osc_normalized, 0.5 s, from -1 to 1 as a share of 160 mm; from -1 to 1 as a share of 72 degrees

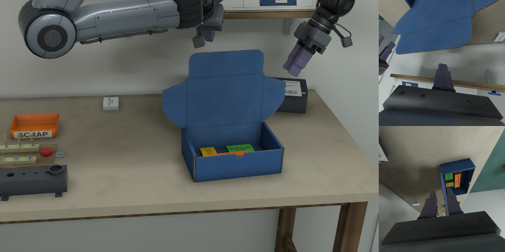R 268 -179 227, -2 50 -87, -100 -2 2, 26. L 301 42 320, 62 -34 -71, 48 88 0, 0. Base. Camera -969 351 746, 87 -18 -47, -19 -98 2

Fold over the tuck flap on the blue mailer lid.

[-0.011, 0.156, -0.257, -0.003, -0.004, 0.007, 0.61, -0.010, 0.004, -0.233, 0.000, 0.000, 0.000, 0.99, 0.000, 0.000, 0.000]
